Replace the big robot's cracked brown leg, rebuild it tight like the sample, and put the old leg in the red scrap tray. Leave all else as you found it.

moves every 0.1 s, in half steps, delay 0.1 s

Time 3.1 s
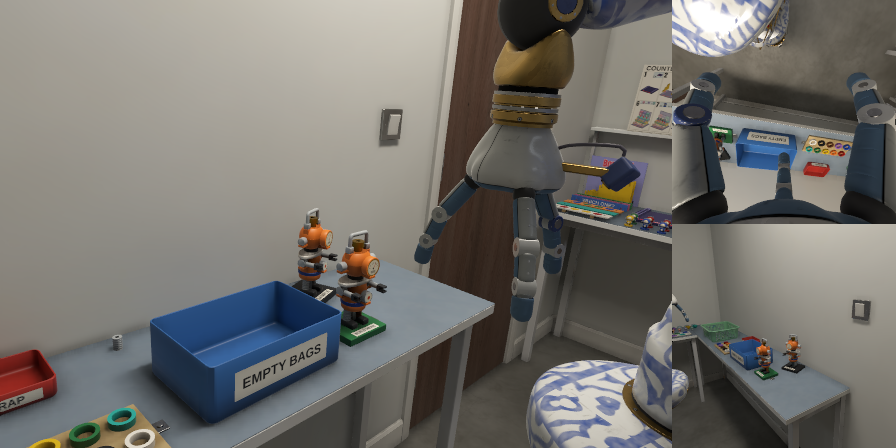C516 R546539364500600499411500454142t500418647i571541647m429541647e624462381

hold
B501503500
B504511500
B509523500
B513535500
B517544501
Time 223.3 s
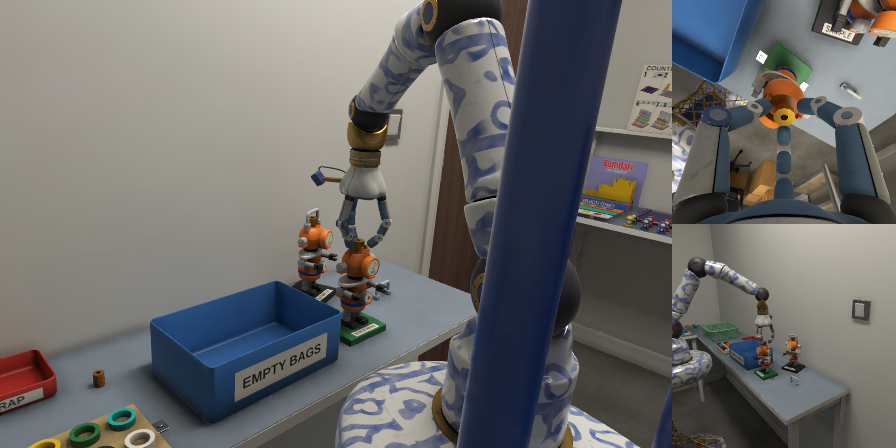C516 R516570481499600500557500582035t500475646i522513646m478513647e538474410

R500500500500386500500
R500500500500386500500
R500500500499384498500
R500498500499384498500
R500500500500386500500
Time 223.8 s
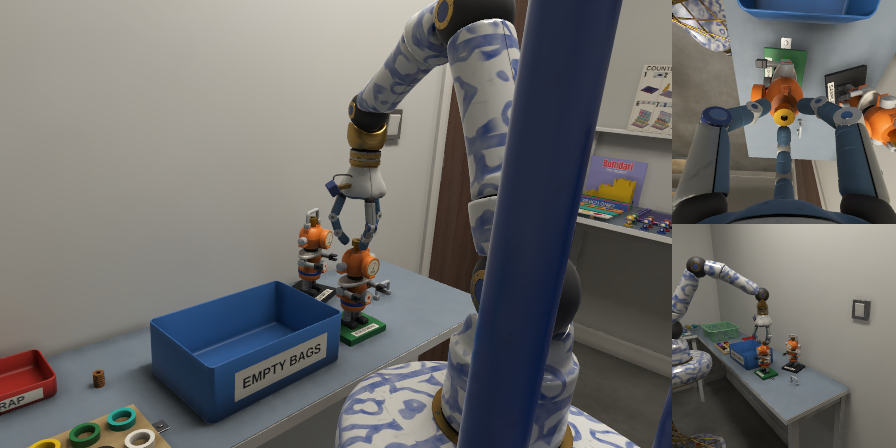C516 R516570481500600500457500590035t500475646i522513646m478513647e542473412

R502500499500386500500
R502500499500384500500
R500500500500384500500
R500500500500386500500
R500498500499386498500t500502500i498499500m502499500
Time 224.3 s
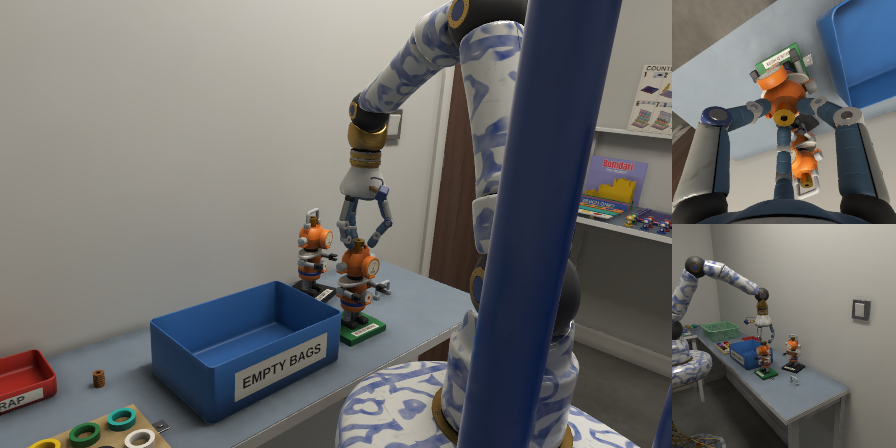C516 R516570481499600500400499509035t500475646i522513646m478513647e547474413

R500498500499384498500t500504500i496498500m504498500
R500500500500384500500
R500500500500384500500t500504500i496498500m504497500
R500500500500386500500t500504500i496498500m504497500
R500500500500386500500t500504500i496498500m504497500
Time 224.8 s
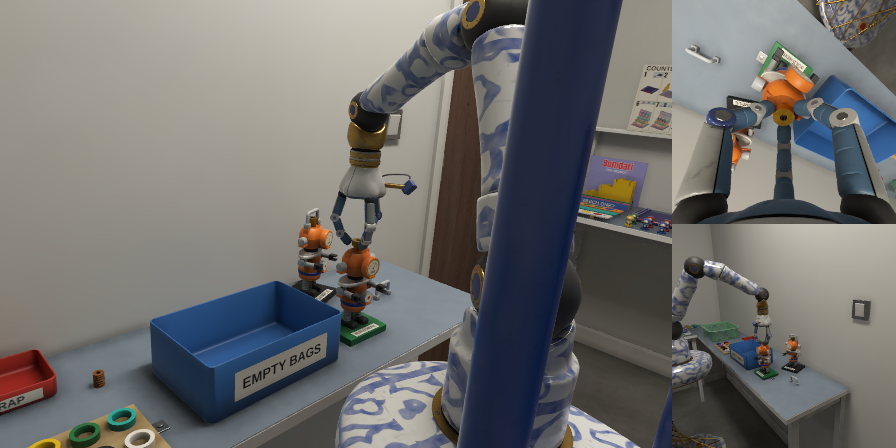C516 R516570481500600500442500419026t500479646i518511646m482510647e552474415

R500500500500392500500t500504500i496498500m505498500e527506511
R500500500500430500500t500501500i498499499m503499499
R500500500500480500500t500506497i493496496m509496495
R502500499500542500500t500510495i488492493m514494492
R502500499500590500500t500508496i491493495m512496494
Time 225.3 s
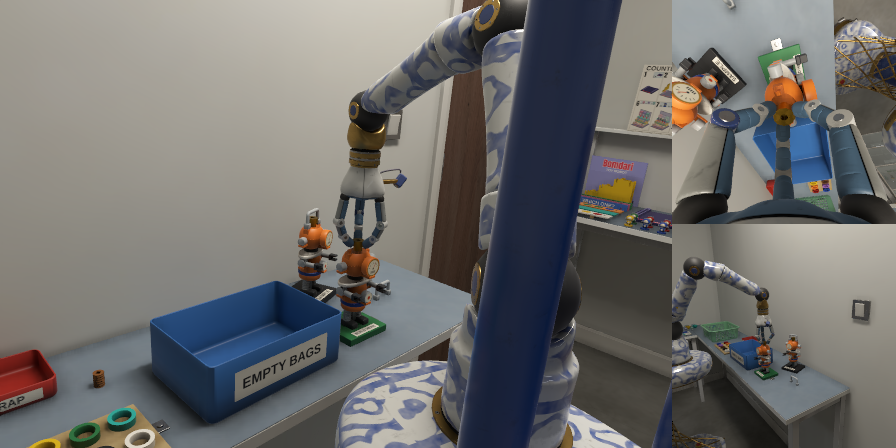C516 R516570481499600500495500400020t500482646i516510646m484508647e556476418

R502498499500612500500i490494495m511495494
R502498499500616500500t500509496i489493494m512495494
R502498499500618500500t500510495i487493493m514494493
R502498499500618500500t500511495i487492493m515493492
R502498499500618500500
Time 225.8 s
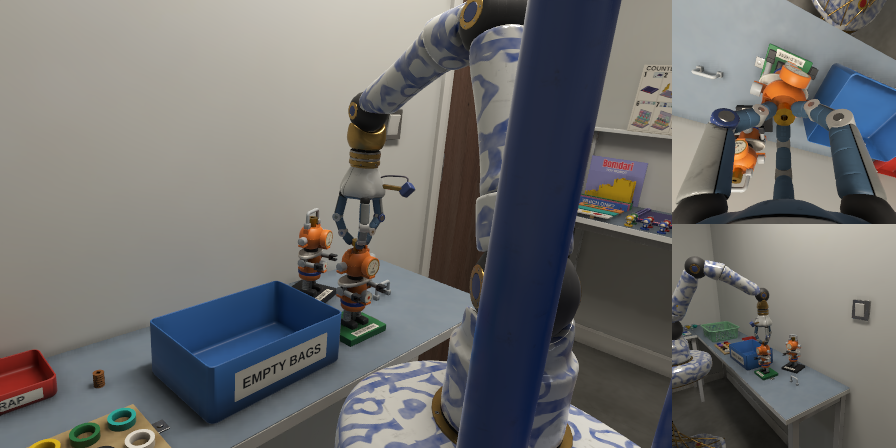C516 R516570481499600500413499450019t500482646i515509646m485508646e551474415

R502496499500616500500
R502496499500616500500
R499498498500616500500
R499498498500616500500
R500498500500616500500
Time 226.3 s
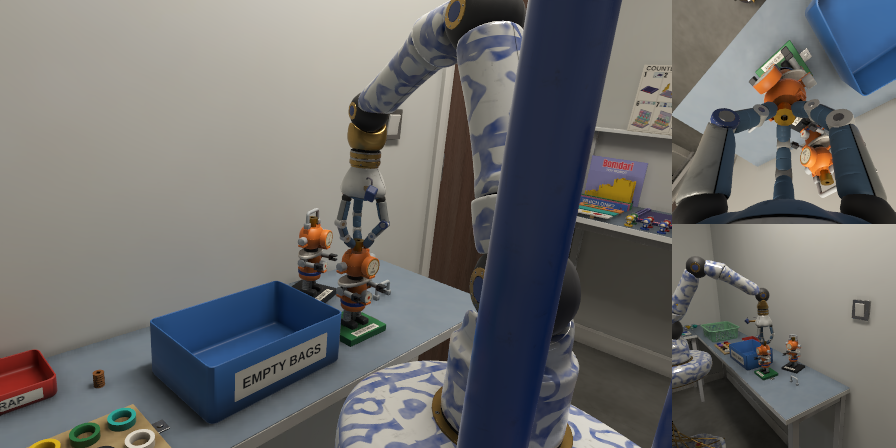C516 R516570481499600500413500550019t500483646i516509646m485508646e546474413

R500498500500616500500
R500496500500616500500
R500496500500614500500
R499498498502614499500
R499498498502616499500
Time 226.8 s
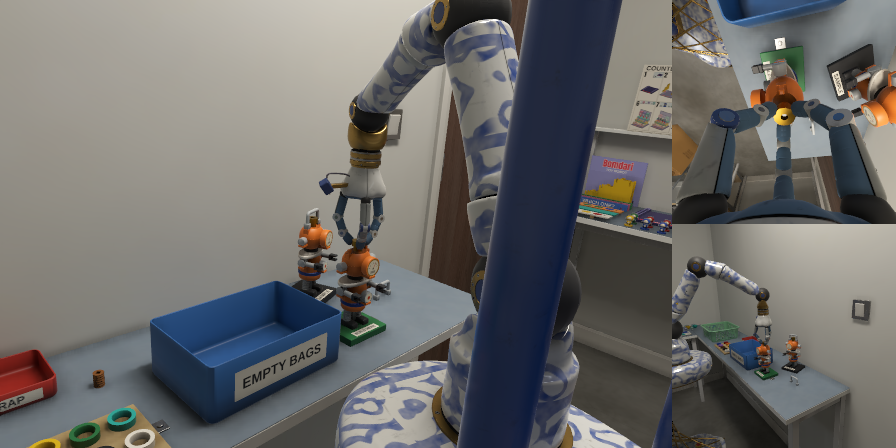C516 R516570481499600499499501600019t500482646i516509646m485508646e541474412

R500496500501616502500
R498498501501616502500
R498498501500616500500
R498496501500616500500
R500496503500614500500
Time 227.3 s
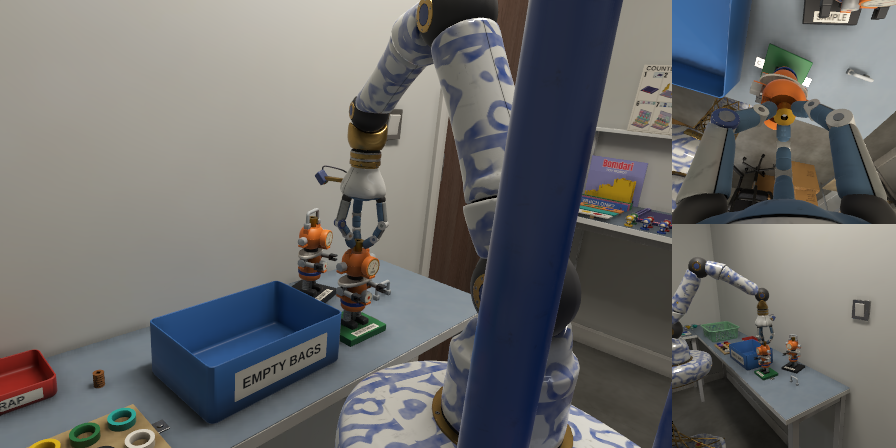C516 R516571481499600500586501550019t500482646i516509646m485508646e537474410

R501496502502614499500
R501496502502616499500
R501496502500616500500
R501496502500616500500
R501496502500616500500
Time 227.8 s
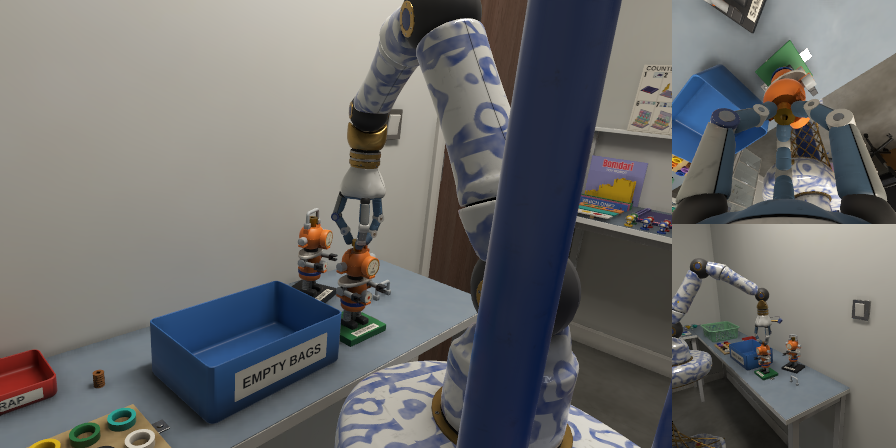C516 R515571481499600500587501451019t500482646i516509646m485508646e532474408

R501496502500608500500
R501496502500570500500
hold
Rt500508496i488493494m511494494
Rt500510495i486492493m513493493
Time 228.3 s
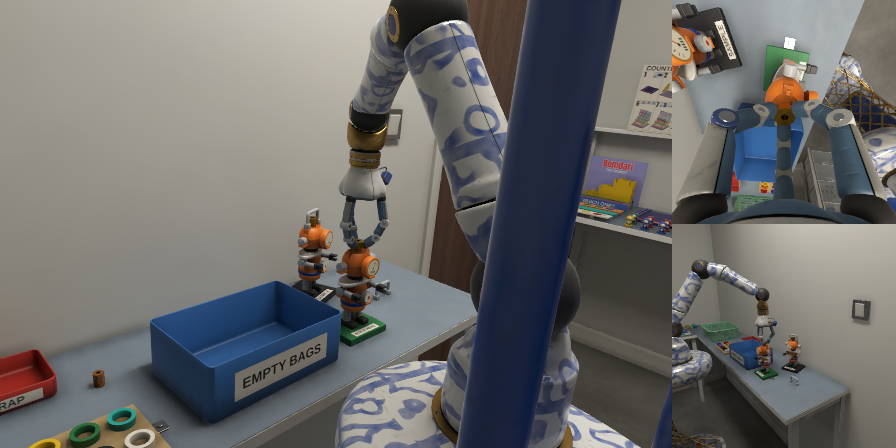C516 R515571481499600500542500409019t500483646i516509646m485508646e527475407

Rt500508497i489494495m510494495
R503496500502500499500t500503499i496498498m504498498
Rt500499500i501500500m500501500
R503498500500500500500t500499500m499501500
R503498500500492500500t500498500i502501500
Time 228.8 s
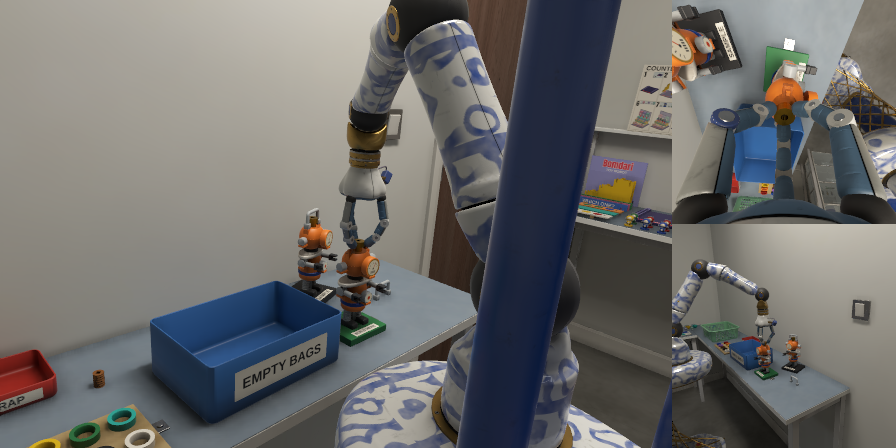C516 R515570481499600501542501409022t500481646i517510647m483509647e527475407

R500500500500454500500t500498499i502501499m499501499
R499500498500414500500t500495500i505503500m496503499
R502498499499394498500m495504499
R502498499499390498500m496503500
R500500500500390500500t500498500m498501500
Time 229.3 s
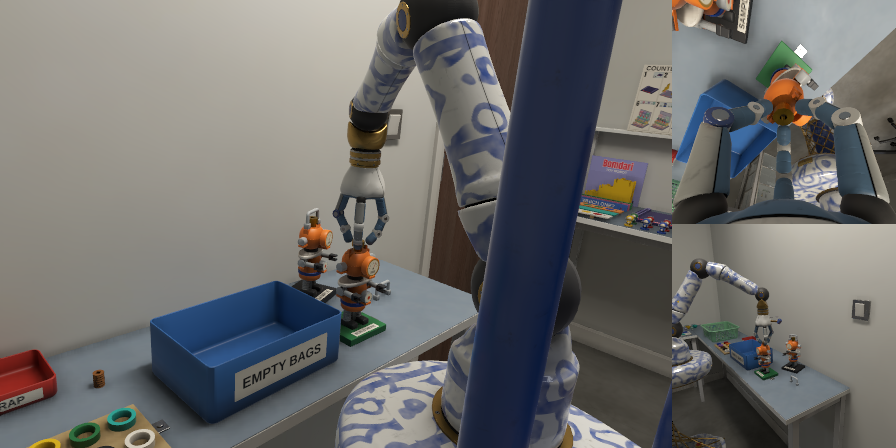C516 R516570481500600500586500450032t500476646i521512646m479512646e530475408

R500500500498390501500
R500500500498390501500
R500500500500388500500
R500500500500388500500
R502498499500390500500
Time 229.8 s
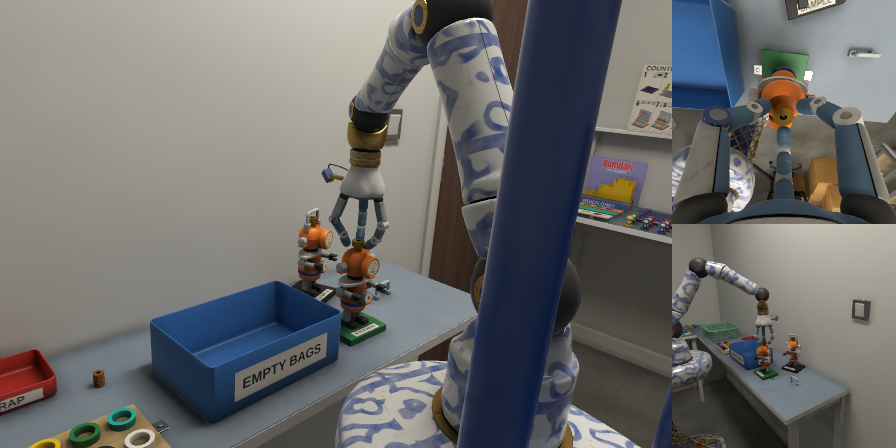C516 R516570481499600500589500546035t500475646i522512646m478513646e535474409

R500498500500390500500
R499500498500390500500t500502500i498499500m502499500
R500500500500390500500t500504500i496498500m504498500
R500500500500388500500
R500498500500388500500t500504500i496498500m504498500
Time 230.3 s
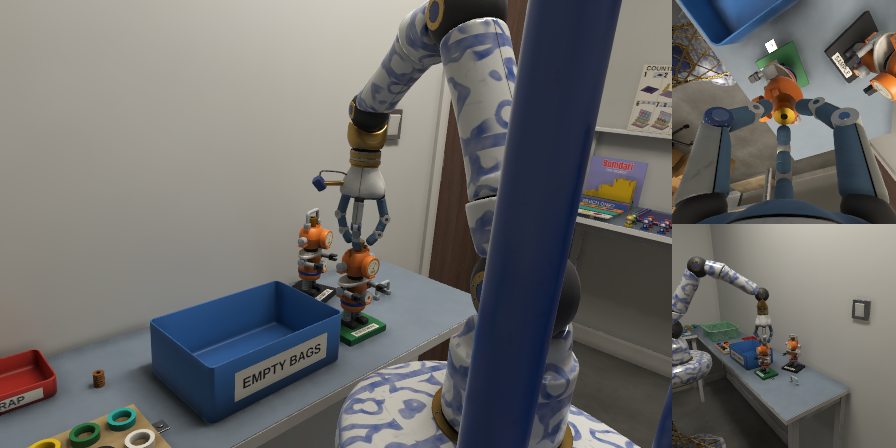C516 R516570481499600500510500600030t500477646i520511646m480511646e540473411

R500498500499390498500t500504500i496498500m504498500
R500500500499390498500t500504500i496498500
R500500500500396500500t500504500i496497500m504498500
R502500499500434500500t500501500i498498499m502499499
R502500499500482500500t500505497i493494495m508496496
